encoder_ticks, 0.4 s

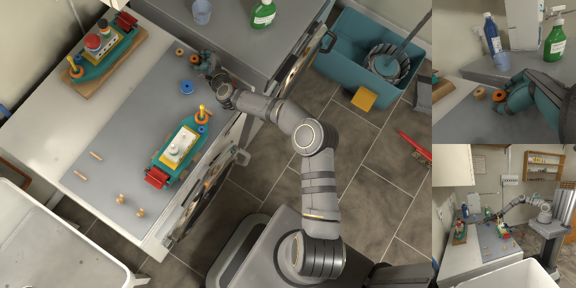R joints 61 75 43 75 19 -28 8, 639 -339 24, 82 12 -56, 15 -99 0, 17, tips 13 19 104, 13 60 105, 6 36 62. Torso joints 578. Base. Camera 244 220 1264, 14 -28 -95, -82 -57 5
2737,2899,2542,2901,2264,1735,2145,17,13,19,104,13,60,105,6,36,62,578,0,0,2048

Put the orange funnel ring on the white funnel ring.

2735,2904,2541,2896,2261,1734,2145,10,13,23,104,13,56,105,6,36,62,578,0,0,2048
